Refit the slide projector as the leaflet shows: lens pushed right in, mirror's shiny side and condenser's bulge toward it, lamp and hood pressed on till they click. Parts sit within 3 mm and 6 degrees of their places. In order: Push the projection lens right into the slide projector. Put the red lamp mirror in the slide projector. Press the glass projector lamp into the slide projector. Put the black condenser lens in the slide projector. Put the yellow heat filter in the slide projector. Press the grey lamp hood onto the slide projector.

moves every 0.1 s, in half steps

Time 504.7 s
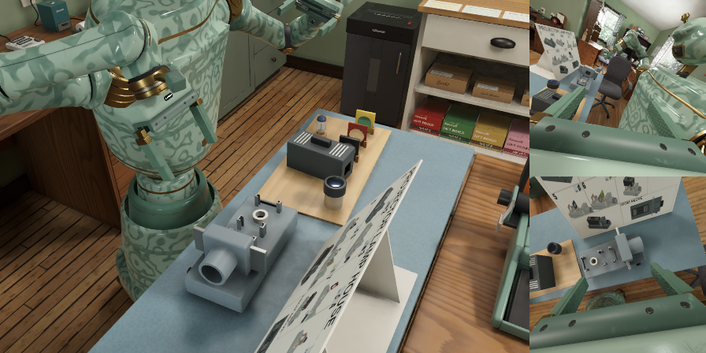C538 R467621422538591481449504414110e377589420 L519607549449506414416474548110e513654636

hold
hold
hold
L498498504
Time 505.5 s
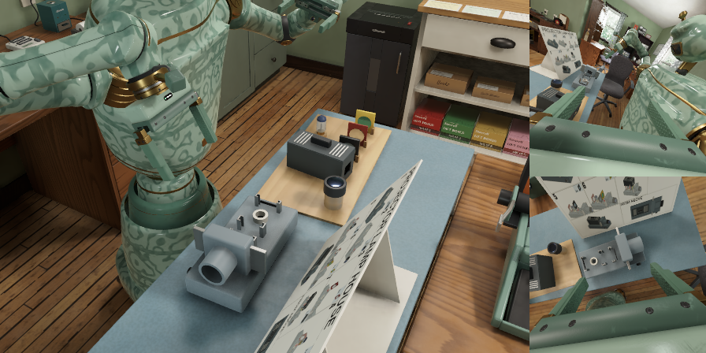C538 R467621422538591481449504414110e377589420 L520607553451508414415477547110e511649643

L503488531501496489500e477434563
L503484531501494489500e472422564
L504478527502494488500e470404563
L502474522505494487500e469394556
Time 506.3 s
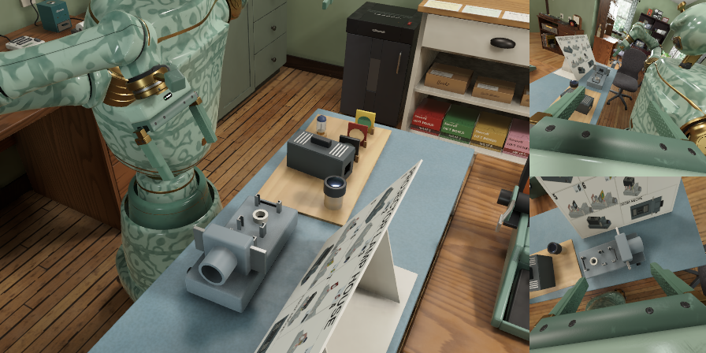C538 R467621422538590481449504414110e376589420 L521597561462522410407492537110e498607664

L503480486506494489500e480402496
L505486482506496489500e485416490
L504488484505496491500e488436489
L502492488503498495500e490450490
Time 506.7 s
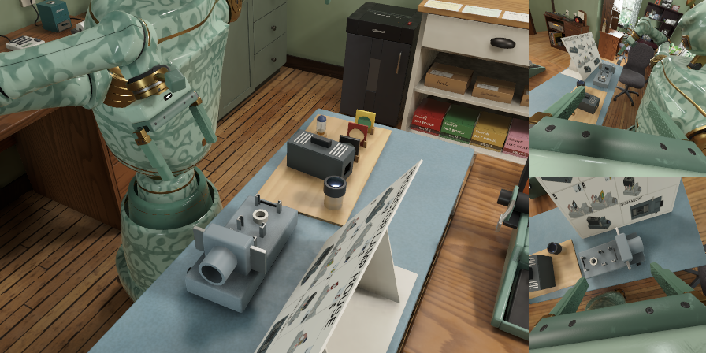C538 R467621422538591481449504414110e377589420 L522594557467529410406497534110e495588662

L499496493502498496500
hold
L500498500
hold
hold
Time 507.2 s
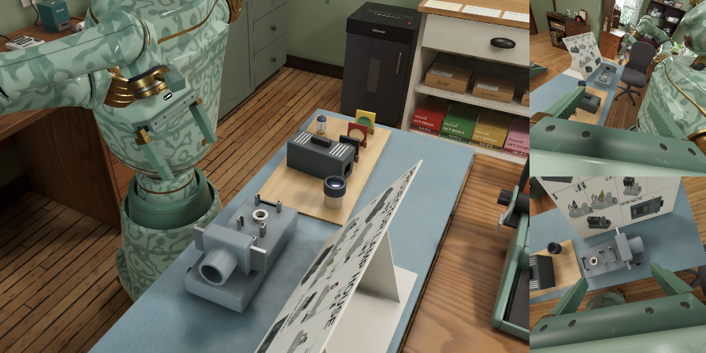C538 R467621422538591481449504414110e377589420 L522594556467530410406498533110e494584661

hold
R502500501
R510504499503498499500
R523512499506494497500e519524478
R537518499508492493500e531538469
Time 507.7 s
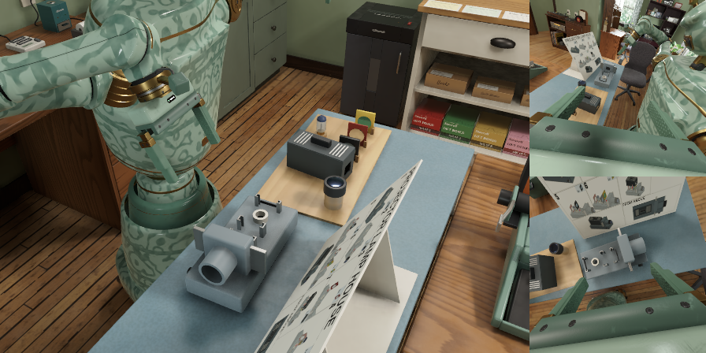C538 R469623422540591484451506413110e379591418 L522594556468530410406498533110e494584661

R552524501509490491500e544546460
R567530507511486492500e559550455
R580536516511482492500e576556452
R593540526510480494500
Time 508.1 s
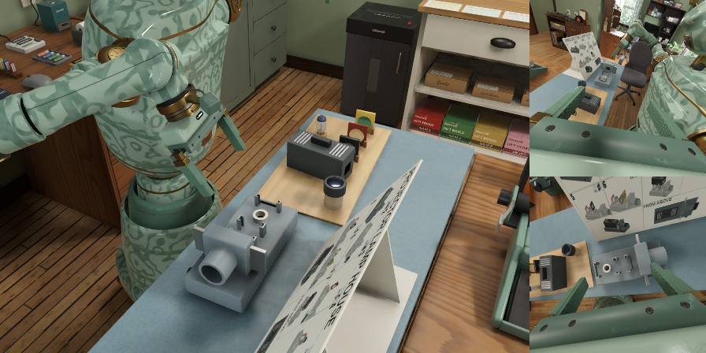C538 R481628423545589494459515410110e391602408 L522594556468530410406498533110e494584661

R603542538507476495500
R606544553504474497500e617542468
R606542564499472497500e624530481
R603536574492470498500e627518492
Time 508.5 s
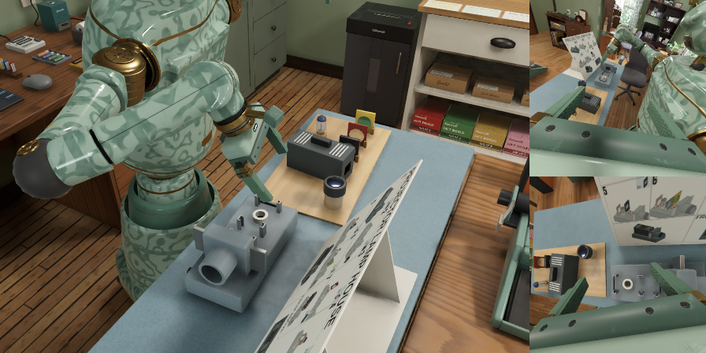C538 R506638434547588508479520404110e417611402 L522594556468530410406498533110e494584661

R596534579489470499500e622510502
R584530580485472499500e614500512
R571528575483474498500e601494519
R557522567483478498500e588492523
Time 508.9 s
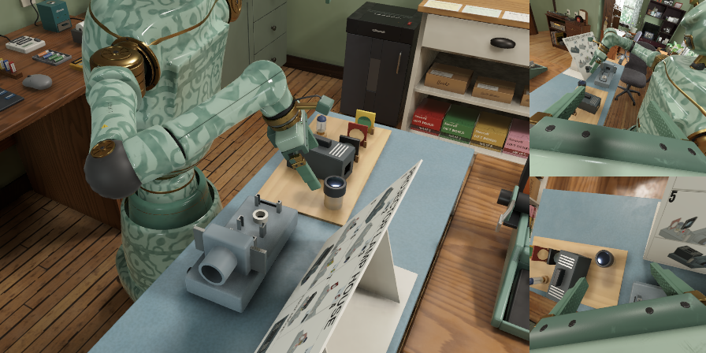C538 R524646451545589509500510400110e443612404 L522594556467530410406498533110e494584661

R543516555485482499500e572490523
R530512541488486498500e551490519
R520508527492490498500e532492513
R508502514
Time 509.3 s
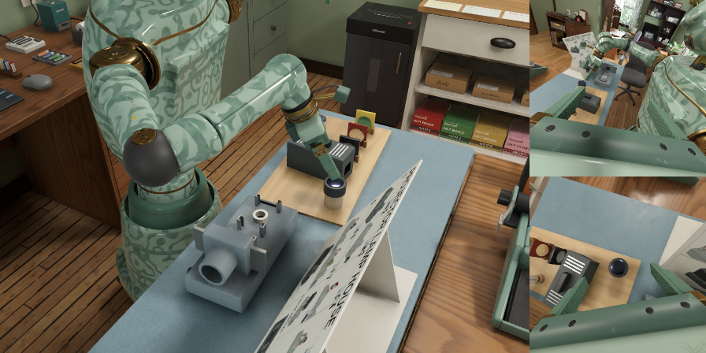C538 R532649460545589505511500401110e455610409 L522594556467530410406498533110e494584661

hold
hold
hold
R504520500
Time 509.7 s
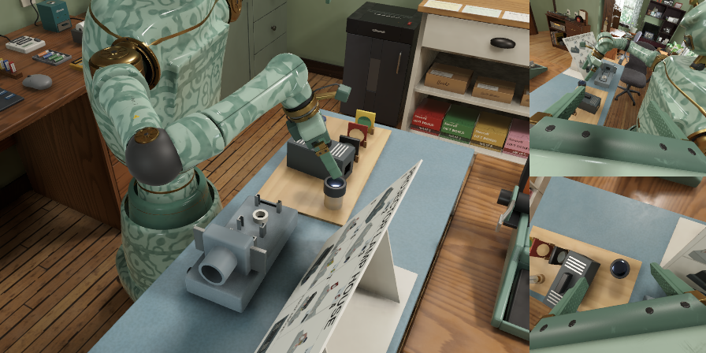C538 R532649461545589505512500401110e455610409 L522594556467530410406498533110e494584661

R510540499
R508546498
R503540499
R500522500499500502500
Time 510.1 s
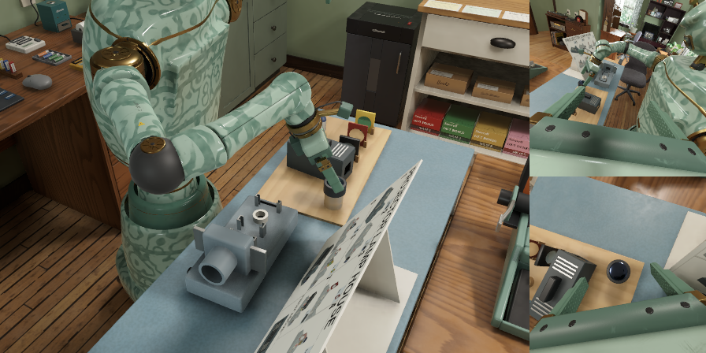C538 R534658461544589505512500401110e456614409 L522594556467530410406498533110e494584661

R500506500
hold
hold
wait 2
R504514502501500498460
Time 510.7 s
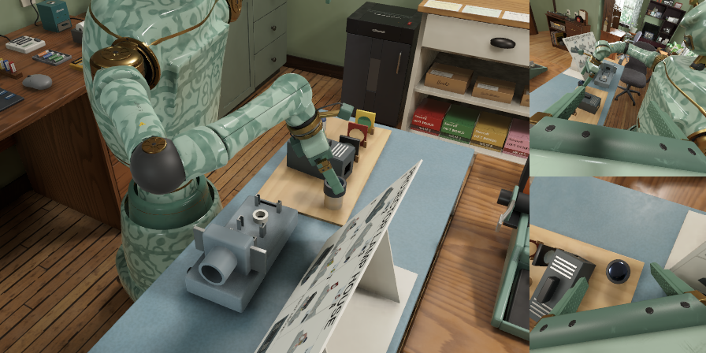C538 R534659461544590505512500401110e456615409 L522594556467530410406498533110e494584661

R508528502501500498460
R508534502500500500465
R508530502
R508528502
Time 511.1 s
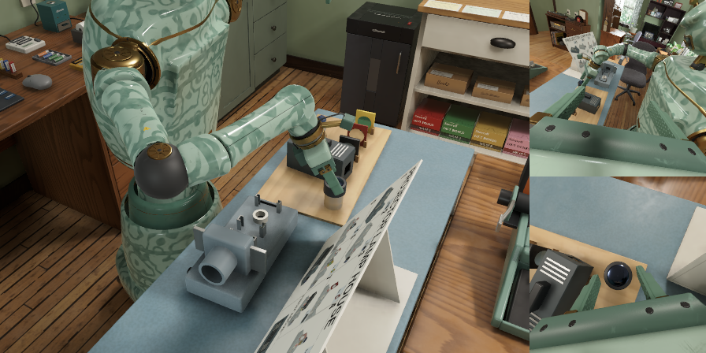C538 R536665461544589505512500401063e457618410 L522594556467530410406498533110e494584661

R506524501
R503516499
R500504500
hold
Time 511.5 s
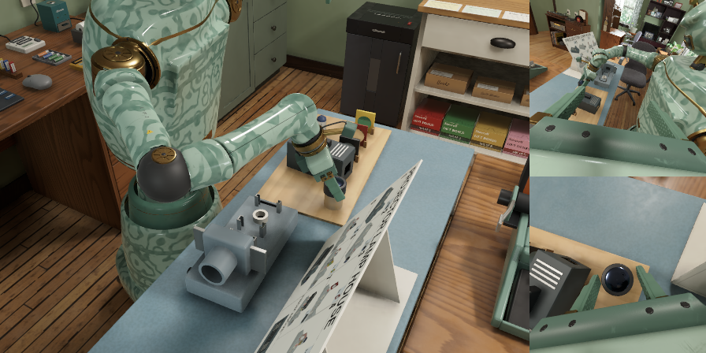C538 R537669461544589505512500401063e458620411 L522594556467530410406498533110e494584661

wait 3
R500498500
hold
hold
R500498500500500500460
R498498499500500500460
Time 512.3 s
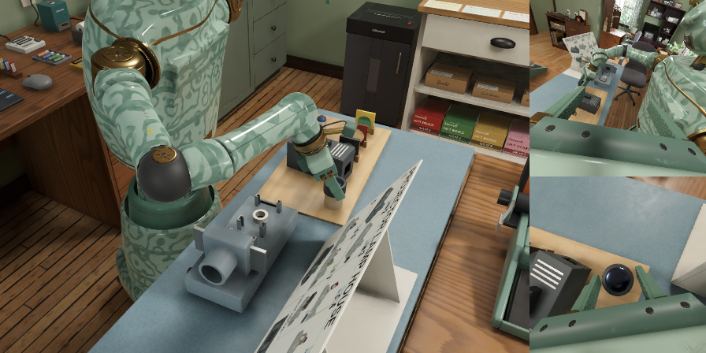C538 R537668461544589505512500401049e458620411 L522594556467530410406498533110e494584661

R498498499500500500460
R500498500500500500490
R500496500500500500490
R497480501500500500490
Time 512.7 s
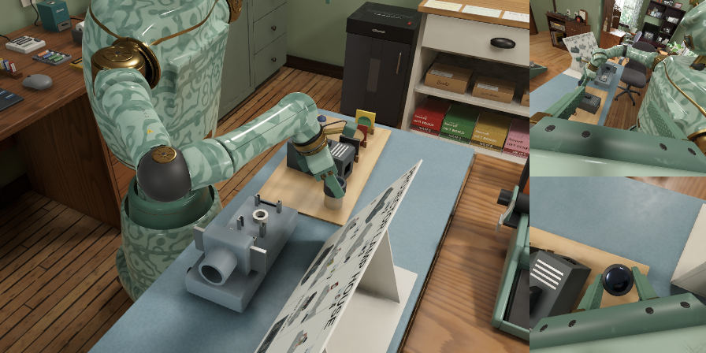C538 R537668461544590506512500401048e458620411 L522594556467530410406498533110e494584661

R496458498
R486440488504502502500
R469430474508508507500
R444430452516518516500
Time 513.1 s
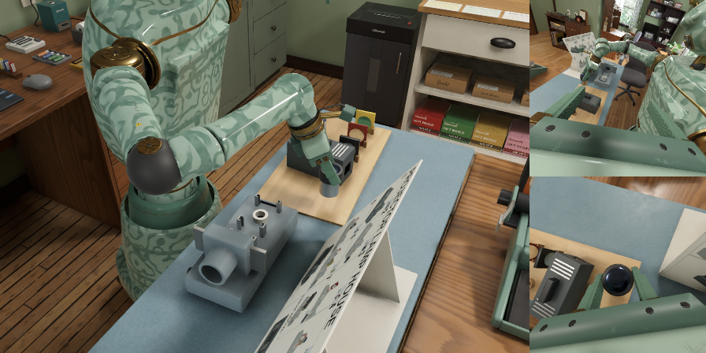C538 R532655457542591507507505400048e455614409 L522594556467530410406498533110e494584661

R425438432528530524500
R412450423538536527500
R407460420542538527500
R406468417543538526500
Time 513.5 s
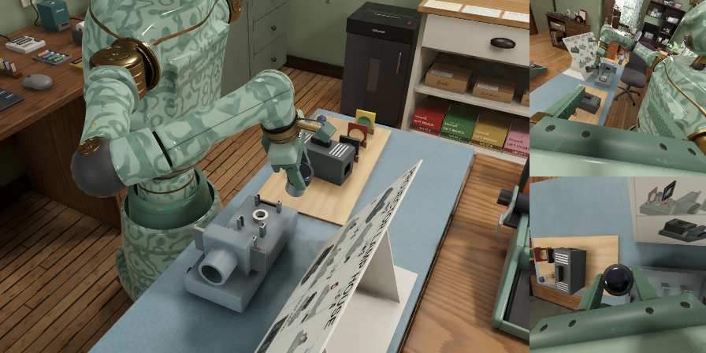C538 R514645440527593524478530407048e436611403 L522594556467530410406498533110e494584661

R407474415545540522500
R406478417547540519500
R407478415548540517500
R410480415548538512500
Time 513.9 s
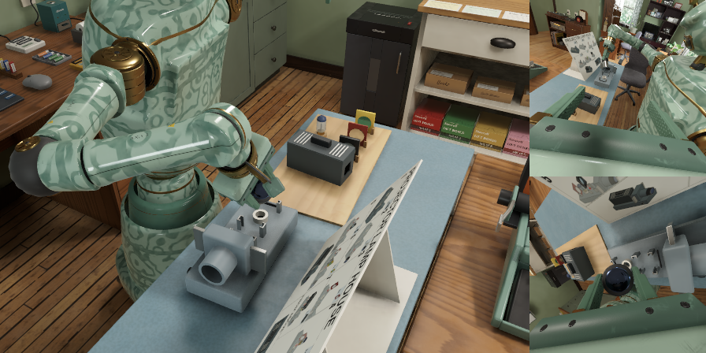C538 R494640422526584548448554434048e412610402 L522594556467530410406498533110e494584661

R410482415548538508500
R410484415550540504500
R413488414550540500500
R415496413549540495500e444498520
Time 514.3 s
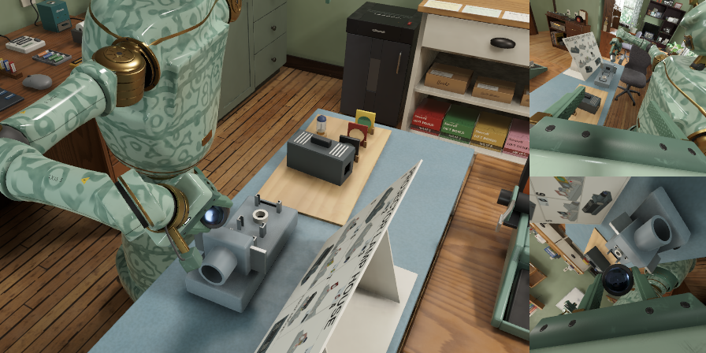C538 R478637406539566565434569470048e395607407 L522594556468530410406498533110e494584661

R417504414548538492500
R421520416547538489500
R427538421542536489500
R444554440531526489500
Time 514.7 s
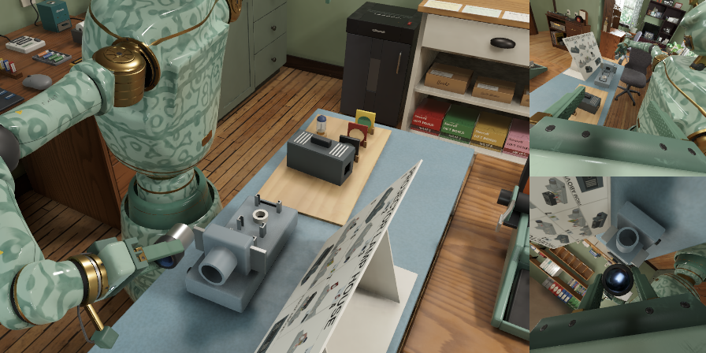C538 R460642385565535568439577519048e389608409 L522594556468530410406498533110e494584661

R465566460517516493500
R483560482508508498500
R494546494
R497526501
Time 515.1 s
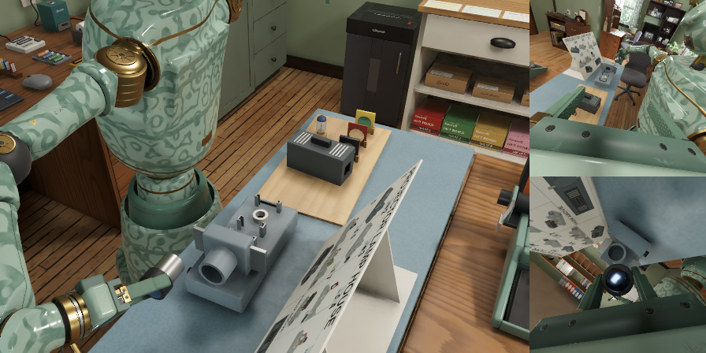C538 R457654381569529566442577527048e393610407 L522594556468530410406498533110e494584661

hold
hold
hold
hold
R513508498503500499500
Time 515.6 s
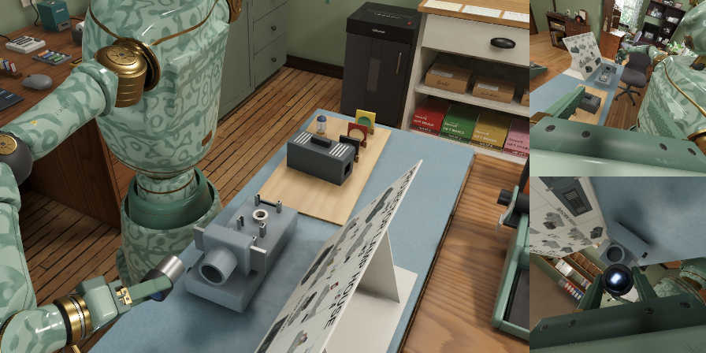C538 R457655381569529566442577527048e394611407 L522594556467530410406498533110e494584661

R526516494
R535522494
R540524494
R536524497
